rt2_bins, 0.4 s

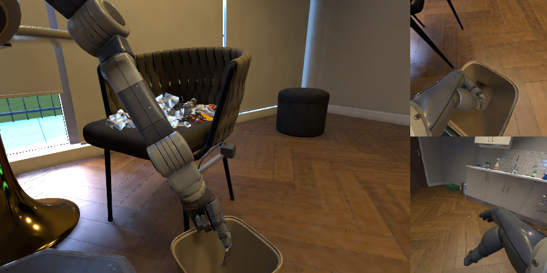R 467 -192 795, 54 -12 -83, 19 -95 25, 96, tips 15 -12 123, 21 106 124, 4 106 125, -13 107 122, -28 104 102. L 421 -46 299, 8 -58 -81, -58 -69 43, 0, tips 13 -39 125, 19 -51 126, 6 -45 63, -10 -43 56, -22 -41 51. Camera 135 -367 678, 56 77 -31, 80 -60 -2

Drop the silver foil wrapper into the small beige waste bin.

0 128 128 128 128 128 128 0 128 128 128 128 128 128 128 128 128 128 128 128 128 128 128 128 128 128 128 128 128 219 126 151 133 123 104 133 128 129 134 128 130 134 129 129 134
